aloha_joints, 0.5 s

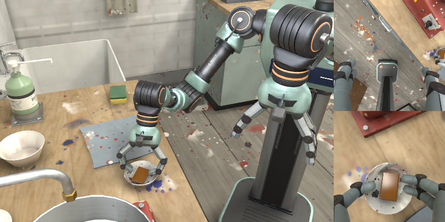R joints 28 24 99 28 -102 75, 604 -347 32, 41 6 -91, 33 -94 9, 47, tips 0 -33 131, 12 29 130, -12 33 132. L joints 104 -23 13 6 -115 115, 624 -14 294, -1 0 -100, 0 -100 0, 126, tips 0 75 145, 12 -74 147, -12 -74 147. Torso joints 677. Camera 1158 24 716, -73 -37 -57, -46 89 0
[1.807, -0.405, 0.219, 0.101, -2.010, 2.008, 1.00, 0.000, 0.075, 0.145, 0.012, -0.074, 0.147, -0.012, -0.074, 0.147, 0.490, 0.420, 1.731, 0.490, -1.776, 1.309, 0.37, 0.000, -0.033, 0.131, 0.012, 0.029, 0.130, -0.012, 0.033, 0.132, 0.677]

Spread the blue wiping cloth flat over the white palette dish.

[1.811, -0.404, 0.211, 0.102, -2.005, 2.007, 1.00, 0.000, 0.075, 0.145, 0.012, -0.074, 0.147, -0.012, -0.074, 0.147, 0.434, 0.559, 1.831, 0.631, -1.665, 1.387, 0.36, 0.000, -0.032, 0.130, 0.012, 0.030, 0.130, -0.012, 0.032, 0.131, 0.677]
